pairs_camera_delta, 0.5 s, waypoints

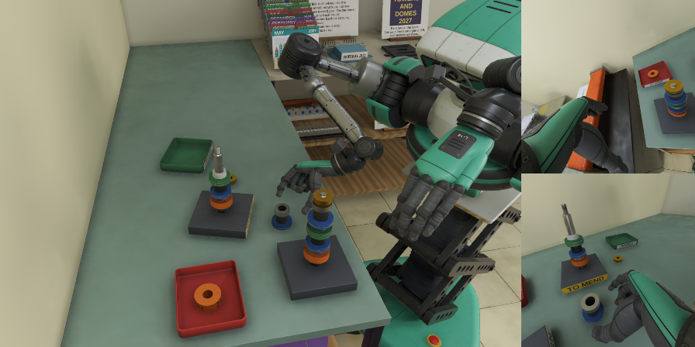R 79 66 984, -46 88 13, -68 -44 59, 48, tips 15 3 124, 15 90 125, 6 43 74, -10 40 66, -22 40 60. L 251 54 616, 1 80 59, 80 -36 48, 96, tips 15 12 123, 21 -106 124, 4 -106 125, -13 -107 122, -28 -104 102. Base. Camera 691, -1 -80 -59

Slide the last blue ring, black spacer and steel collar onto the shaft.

R: position x=-4 y=+8 z=+1 rotation rx=+0.0 ry=+0.0 rz=-0.3 grip=+1 thumb thumb_x=+0 thumb_y=+0 thumb_z=+0 index index_x=+0 index_y=+0 index_z=+0 middle middle_x=+0 middle_y=+0 middle_z=+0 ring ring_x=+0 ring_y=+0 ring_z=+0 little little_x=+0 little_y=+0 little_z=+0 | L: position x=+0 y=-1 z=+0 | base forward=+0 left=+0 turn_left=+0.0
